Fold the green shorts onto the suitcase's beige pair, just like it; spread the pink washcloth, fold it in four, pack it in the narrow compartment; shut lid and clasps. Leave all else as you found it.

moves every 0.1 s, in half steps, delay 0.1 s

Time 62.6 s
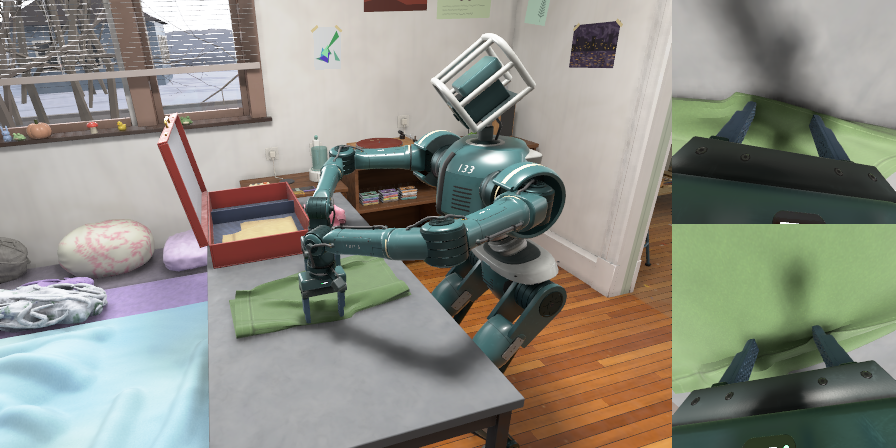C524 R484669527500600500404500472076e503601598 L487670474499600500404500472076e550600436

R496502509
R495502512
R496502514
R496502516
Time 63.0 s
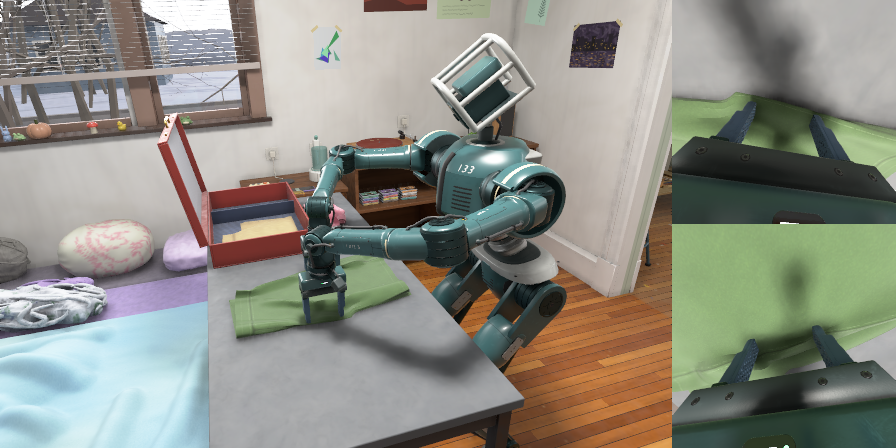C524 R484669528500600500404500472076e503601600 L487670474500600500404500472076e550600436

R492502518
R491502521
R492502523
R493502525
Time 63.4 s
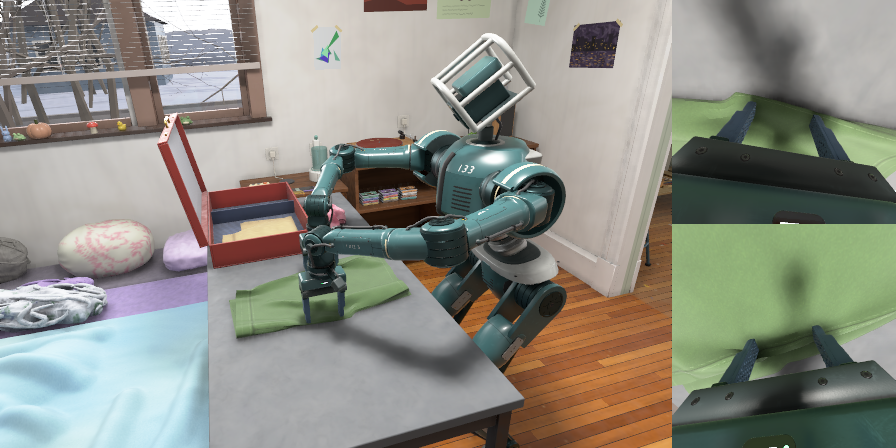C524 R483669532500600500404500472076e503601603 L487670474500600500404500472076e550600436

R493502525
R494502517
hold
hold
